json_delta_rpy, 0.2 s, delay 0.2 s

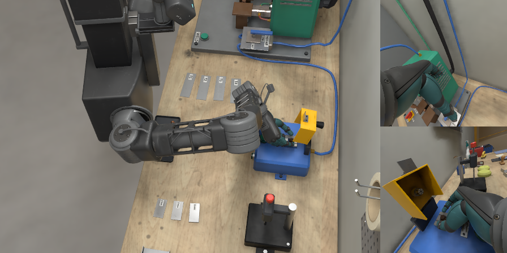R 554 -120 109, 75 -5 -66, -7 -100 0, 15, tips 15 26 124, 15 68 125, 7 44 69, -10 40 64. L 556 291 426, 11 -7 -99, -73 -68 -4, 96, tips 15 12 123, 21 -106 124, 4 -106 125, -13 -107 122. Base. Camera 254 -997 1537, -3 56 -83, 100 -4 -6

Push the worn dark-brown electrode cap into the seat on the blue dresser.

{"right": {"position": {"x": 0.8, "y": 13.9, "z": 0.3}, "middle": {"middle_x": 0.0, "middle_y": 0.0, "middle_z": 1.7}}}
